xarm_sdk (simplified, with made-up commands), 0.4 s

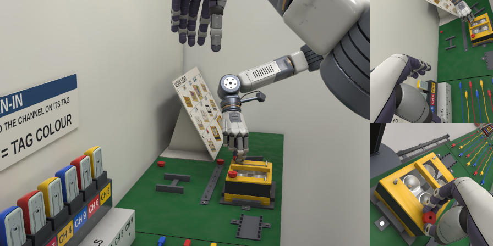R 425 -297 89, 0 0 -100, -34 94 0, 14, tips 9 31 124, 24 57 124, 8 63 126, -10 40 59, -21 40 53. L 440 270 479, 0 0 -100, -42 91 0, 96, tips 15 12 123, 21 -106 124, 4 -106 125, -13 -107 122, -28 -104 102. Base. Camera 307 1038 538, 20 -95 -25, -98 -22 2
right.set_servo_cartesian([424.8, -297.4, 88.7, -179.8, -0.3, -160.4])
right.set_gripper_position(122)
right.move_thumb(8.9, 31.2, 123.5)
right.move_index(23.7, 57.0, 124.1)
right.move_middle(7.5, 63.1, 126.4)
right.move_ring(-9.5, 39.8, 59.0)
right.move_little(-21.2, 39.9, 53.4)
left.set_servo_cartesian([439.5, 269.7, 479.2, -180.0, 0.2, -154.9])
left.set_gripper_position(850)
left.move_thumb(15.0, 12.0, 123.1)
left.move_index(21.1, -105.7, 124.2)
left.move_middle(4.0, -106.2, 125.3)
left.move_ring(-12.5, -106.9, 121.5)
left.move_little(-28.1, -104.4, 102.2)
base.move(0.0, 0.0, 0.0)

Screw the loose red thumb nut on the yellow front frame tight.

right.set_servo_cartesian([426.9, -297.4, 89.5, -179.9, 0.3, -170.3])
right.set_gripper_position(2)
right.move_thumb(23.0, 55.7, 114.3)
right.move_index(21.6, 49.8, 121.5)
right.move_middle(5.5, 44.3, 117.4)
right.move_ring(-10.0, 41.1, 56.8)
right.move_little(-21.4, 41.4, 51.4)
left.set_servo_cartesian([440.4, 269.9, 478.9, -180.0, 0.2, -154.9])
base.move(0.0, 0.1, 0.0)
